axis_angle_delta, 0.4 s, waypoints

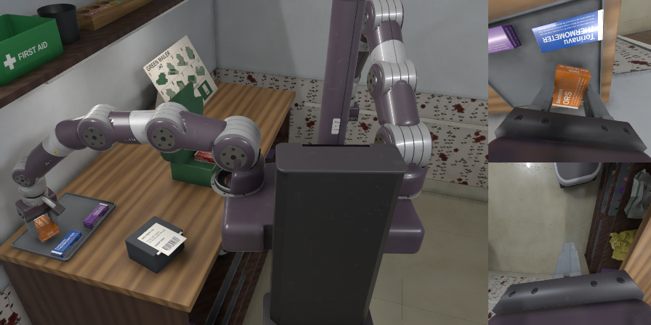R 457 -132 173, 0 0 -100, 1 100 0, 0. L 134 770 51, 11 14 -98, -79 61 0, 53. Base. Camera -746 152 908, 82 2 -57, 3 -100 -1

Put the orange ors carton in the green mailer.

right position: 0.0 -0.1 0.0; rotation: 0.90 -0.44 0.02 0.1; gripper: 0.0
left position: 3.2 -12.4 5.9; rotation: -0.13 0.03 0.99 3.4; gripper: 4.4
base: 0.0 0.0 0.0
